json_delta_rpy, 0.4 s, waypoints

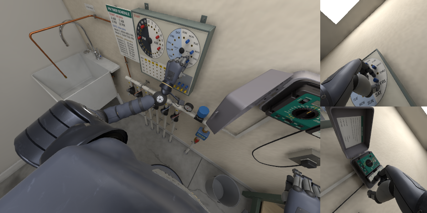R 384 -310 1084, 94 -13 -32, 35 31 88, 11, tips 15 28 125, 16 64 125, 6 44 75, -10 40 66, -21 39 60. L 572 220 1211, 100 -2 0, 0 0 -100, 10, tips 15 -29 124, 15 -64 125, 7 -44 66, -10 -41 59, -21 -40 53. Base. Head 36 55. Camera 108 42 1516, 46 34 -82, 59 -81 0

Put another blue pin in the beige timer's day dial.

{"right": {"position": {"x": 0.8, "y": 0.4, "z": 0.2}, "rotation": {"roll": 0.0, "pitch": 0.1, "yaw": 0.0}, "grip": 0.10, "thumb": {"thumb_x": 0.4, "thumb_y": 0.8, "thumb_z": -1.4}, "index": {"index_x": -0.2, "index_y": 0.4, "index_z": 0.0}, "middle": {"middle_x": -0.2, "middle_y": -0.7, "middle_z": -0.3}, "ring": {"ring_x": -0.1, "ring_y": 0.2, "ring_z": 0.1}, "little": {"little_x": 0.5, "little_y": 0.2, "little_z": 0.1}}, "left": {"position": {"x": -30.2, "y": 2.4, "z": -12.5}, "rotation": {"roll": 0.1, "pitch": -0.3, "yaw": 0.7}, "grip": 0.11, "thumb": {"thumb_x": 0.2, "thumb_y": -0.1, "thumb_z": 0.0}, "index": {"index_x": -0.3, "index_y": -0.4, "index_z": 0.0}, "middle": {"middle_x": 0.1, "middle_y": 0.7, "middle_z": 6.5}, "ring": {"ring_x": -0.1, "ring_y": 0.6, "ring_z": 3.3}, "little": {"little_x": -0.1, "little_y": 0.7, "little_z": 4.6}}, "base": {"forward": 0.1, "left": 0.0, "turn_left": -0.1}}
